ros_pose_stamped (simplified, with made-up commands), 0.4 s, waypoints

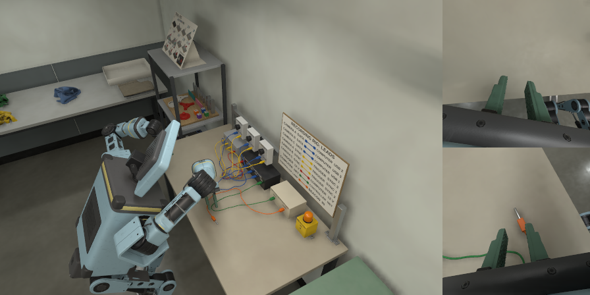R 457 -84 70, -7 -64 -76, -99 12 -1, 29. L 385 373 145, 33 -9 -94, -26 -97 0, 29. Base. Camera 96 -1068 1310, 31 71 -63, 90 -43 -4
right_pose: {position: {x: 0.4570, y: -0.0840, z: 0.0701}, orientation: {x: 0.622, y: -0.703, z: 0.232, w: 0.255}}
right_gripper: {position: 0.0287}
left_pose: {position: {x: 0.3850, y: 0.3734, z: 0.1454}, orientation: {x: 0.976, y: -0.127, z: 0.172, w: 0.025}}
left_gripper: {position: 0.0287}
base: {forward: 0.0000, left: 0.0000, turn_left: 0.000}

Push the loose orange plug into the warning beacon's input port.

right_pose: {position: {x: 0.4448, y: -0.1007, z: 0.0177}, orientation: {x: 0.700, y: -0.627, z: 0.257, w: 0.227}}
left_pose: {position: {x: 0.3850, y: 0.3735, z: 0.1453}, orientation: {x: 0.977, y: -0.127, z: 0.172, w: 0.025}}
